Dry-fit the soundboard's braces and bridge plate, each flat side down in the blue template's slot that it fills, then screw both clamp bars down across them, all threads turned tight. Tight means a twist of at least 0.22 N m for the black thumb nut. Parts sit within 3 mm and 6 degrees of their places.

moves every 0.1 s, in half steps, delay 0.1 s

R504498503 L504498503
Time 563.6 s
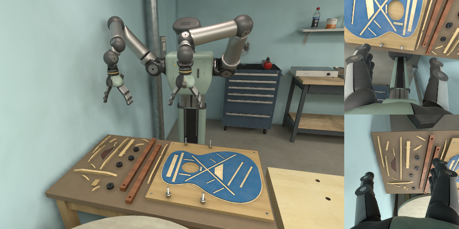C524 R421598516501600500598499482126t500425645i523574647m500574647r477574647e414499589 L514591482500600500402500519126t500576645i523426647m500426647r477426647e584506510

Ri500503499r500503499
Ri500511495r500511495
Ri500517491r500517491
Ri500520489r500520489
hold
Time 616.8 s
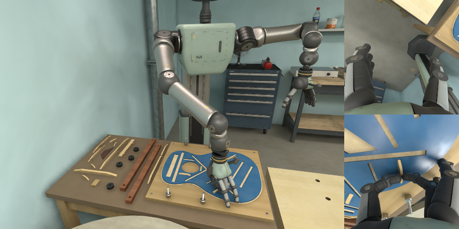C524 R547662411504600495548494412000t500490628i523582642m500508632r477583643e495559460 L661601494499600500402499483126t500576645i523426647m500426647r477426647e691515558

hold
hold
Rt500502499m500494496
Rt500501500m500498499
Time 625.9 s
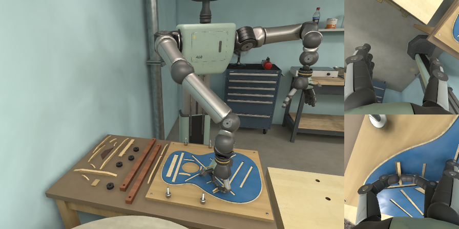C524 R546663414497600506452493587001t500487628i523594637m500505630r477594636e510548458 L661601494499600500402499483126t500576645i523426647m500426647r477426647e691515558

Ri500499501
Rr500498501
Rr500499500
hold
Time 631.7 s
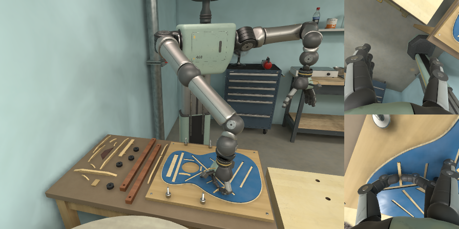C524 R547663412495599510452489587002t500486629i523592638m500506630r477583643e517552462 L661601494499600500402499483126t500576645i523426647m500426647r477426647e691515558

Rt500497500i500503498m500506500r500504497
Rt500499500i500507495m500506500r500512493
Ri500506495r500513491
Ri500505496m500503501r500513491
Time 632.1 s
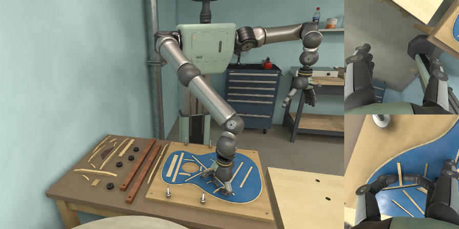C524 R547664412495599510452489587011t500483629i523594637m500511630r477587640e517552462 L661601494499600500402499483126t500576645i523426647m500426647r477426647e691515558

Ri500504497r500506495
Rr500508493
Ri500504496
Ri500504496r500504497
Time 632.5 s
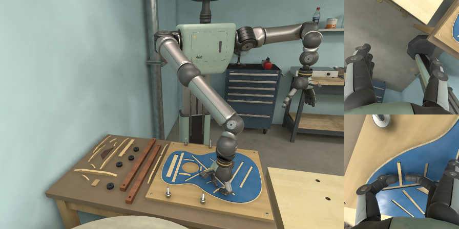C524 R547664412495599510452489587013t500483628i523598633m500514631r477597634e517552462 L661601494499600500402499483126t500576645i523426647m500426647r477426647e691515558

Rr500504496
Ri500503497
R496496502r500502498
R496496501500502502500
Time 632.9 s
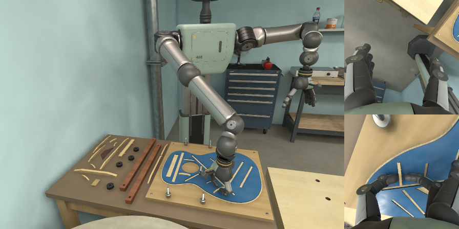C524 R547663412495599510452489587013t500484628i523602629m500514631r477602630e517552462 L661601494499600500402499483126t500576645i523426647m500426647r477426647e691515558

R496494501
R498494502502502502500
R498494502
hold
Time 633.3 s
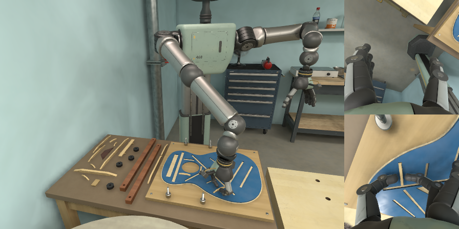C524 R547663412494599511453488588013t500484628i523602629m500514631r477603629e521554464 L661601494499600500402499483126t500576645i523426647m500426647r477426647e691515558

hold
hold
Rt500503500m500496500
Rt500505500m500495500
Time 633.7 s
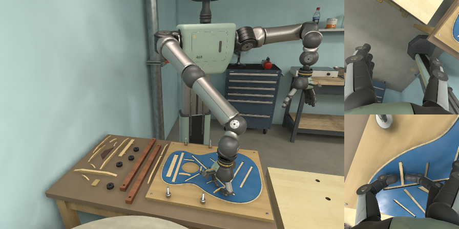C524 R547663412494599511453487588013t500484628i523602629m500514631r477602629e522554465 L661601494499600500402499483126t500576645i523426647m500426647r477426647e691515558

Rm500495500
Rt500504501m500495500
Rt500504500m500495500
Rm500495500
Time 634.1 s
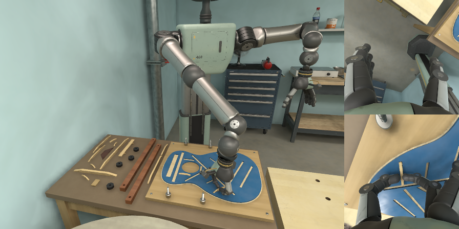C524 R547663412494599511453487588002t500488629i523602629m500508631r477602629e522554465 L661601494499600500402499483126t500576645i523426647m500426647r477426647e691515558

Rt500504500
Rt500500499i500500501m500497498
Rt500502498i500497503m500494496r500495504
Ri500494505r500494505
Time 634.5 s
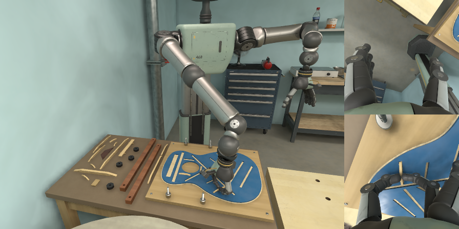C524 R547663412494599511453487588000t500489629i523603629m500507631r477602629e522554465 L661601494499600500402499483126t500576645i523426647m500426647r477426647e691515558

Rt500504498i500494505m500494497r500494505
Rt500504498i500494505m500494497r500494505
Ri500494505r500494505
Ri500493505r500493505
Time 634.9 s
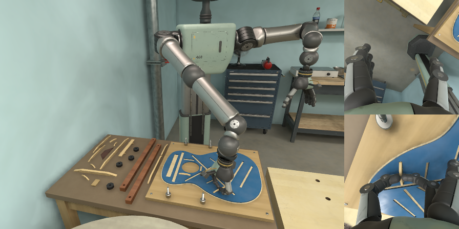C524 R547663412494599511453487588000t500489629i523596634m500507631r477596635e522554465 L661601494499600500402499483126t500576645i523426647m500426647r477426647e691515558

Ri500493505r500493504
R495500507498500500500
R493500507494498499500i500495503r500495503e483498490
R491502507492496499500r500494503e466492482
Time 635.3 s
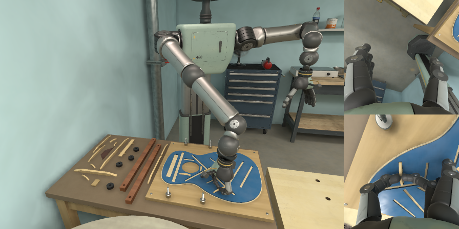C524 R547663412494599510453488588000t500489629i523589640m500507631r477588640e522554465 L661601494499600500402499483126t500576645i523426647m500426647r477426647e691515558

R491502507490496499500e455490477
R497498504490496499500i500497501e462490483
R497496504492498499500
Ri500497501
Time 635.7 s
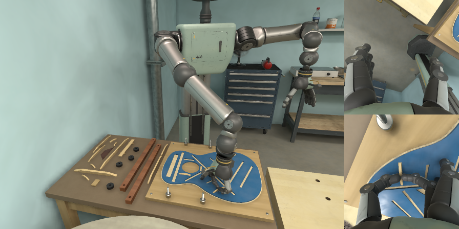C524 R547663412494600503451495587000t500489629i523585642m500507631r477585641e512551460 L661601494499600500402499483126t500576645i523426647m500426647r477426647e691515558

L498498502
hold
hold
hold
R499498504
